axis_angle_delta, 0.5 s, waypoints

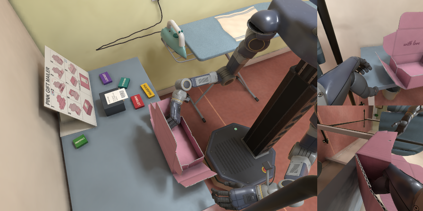R 584 -129 39, 86 3 -51, -3 100 0, 0, tips 16 43 124, 21 55 126, 5 54 125, -12 53 122, -28 51 109. L 493 246 90, 29 -58 -76, -96 -12 -27, 54, tips 15 -13 124, 21 -82 125, 4 -82 125, -12 -82 122, -27 -84 109. Base. Camera 773 357 954, -20 -55 -81, -92 38 -3

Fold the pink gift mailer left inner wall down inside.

right position: 0.1 0.0 -0.5; rotation: 0.14 -0.85 0.51 0.8; thumb: 0.5 3.3 -1.8; index: -0.2 -2.1 -1.1; middle: 0.0 -0.8 -0.4; ring: 0.1 -0.7 -0.3; little: 0.0 0.1 0.0
left position: 5.0 -3.6 -3.3; rotation: -0.84 -0.54 0.06 16.5; gripper: 5.5; thumb: 0.0 0.0 0.0; index: 0.0 0.0 0.0; middle: 0.0 0.0 0.0; ring: 0.0 0.0 0.0; little: 0.0 -0.1 0.0
base: 0.0 0.0 0.0
